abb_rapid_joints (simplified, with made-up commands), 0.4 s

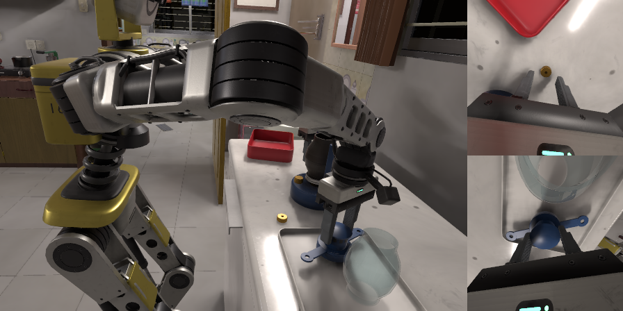R joints 109 39 -126 91 -74 67 104, 487 -227 56, 0 0 -100, -87 -49 0, 53. L joints 103 20 -128 64 -63 67 145, 563 167 44, 1 0 -100, 94 35 0, 44. Torso joints 400. Base. Camera 239 -681 412, 7 92 -40, 100 -6 5
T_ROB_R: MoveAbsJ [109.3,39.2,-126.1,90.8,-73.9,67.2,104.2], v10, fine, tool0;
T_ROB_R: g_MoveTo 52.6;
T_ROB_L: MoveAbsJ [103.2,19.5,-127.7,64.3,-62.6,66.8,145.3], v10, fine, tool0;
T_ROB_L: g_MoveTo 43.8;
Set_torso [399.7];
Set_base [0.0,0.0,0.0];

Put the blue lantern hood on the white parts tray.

T_ROB_R: MoveAbsJ [107.9,39.5,-124.8,90.6,-75.0,67.5,104.5], v20, fine, tool0;
T_ROB_R: g_MoveTo 75.6;
T_ROB_L: MoveAbsJ [103.2,19.5,-127.7,64.3,-62.5,66.9,145.3], v10, fine, tool0;
